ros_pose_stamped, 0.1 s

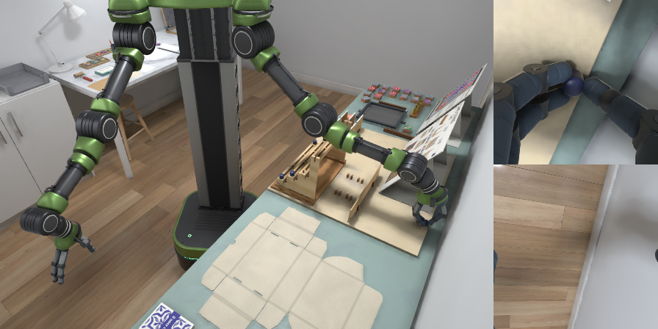R 691 -325 -8, 19 -3 -98, 96 -22 19, 126, tips 0 -75 146, 12 74 147, -12 74 147. L 438 859 32, 4 13 -99, 25 96 14, 8, tips 0 14 145, 12 -12 147, -12 -11 147. Base. Camera 1291 338 914, -78 -10 -61, -11 99 -3
right_pose: {position: {x: 0.6909, y: -0.3251, z: -0.0084}, orientation: {x: 0.779, y: 0.620, z: 0.062, w: 0.072}}
right_gripper: {position: 0.1261}
right_thumb: {thumb_x: 0.0000, thumb_y: -0.0749, thumb_z: 0.1456}
right_index: {index_x: 0.0115, index_y: 0.0736, index_z: 0.1467}
right_middle: {middle_x: -0.0115, middle_y: 0.0736, middle_z: 0.1467}
left_pose: {position: {x: 0.4385, y: 0.8592, z: 0.0319}, orientation: {x: 0.127, y: 0.989, z: 0.069, w: 0.010}}
left_gripper: {position: 0.0082}
left_thumb: {thumb_x: 0.0000, thumb_y: 0.0137, thumb_z: 0.1453}
left_index: {index_x: 0.0115, index_y: -0.0119, index_z: 0.1467}
left_middle: {middle_x: -0.0115, middle_y: -0.0112, middle_z: 0.1468}
base: {forward: 0.0000, left: 0.0000, turn_left: 0.000}

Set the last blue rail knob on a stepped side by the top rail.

right_pose: {position: {x: 0.6911, y: -0.3252, z: -0.0085}, orientation: {x: 0.779, y: 0.620, z: 0.063, w: 0.072}}
left_pose: {position: {x: 0.4386, y: 0.8583, z: 0.0342}, orientation: {x: 0.127, y: 0.990, z: 0.069, w: 0.010}}
left_gripper: {position: 0.0000}
left_thumb: {thumb_x: 0.0000, thumb_y: 0.0046, thumb_z: 0.1421}
left_index: {index_x: 0.0115, index_y: -0.0039, index_z: 0.1437}
left_middle: {middle_x: -0.0115, middle_y: -0.0032, middle_z: 0.1438}
base: {forward: 0.0001, left: -0.0001, turn_left: 0.000}
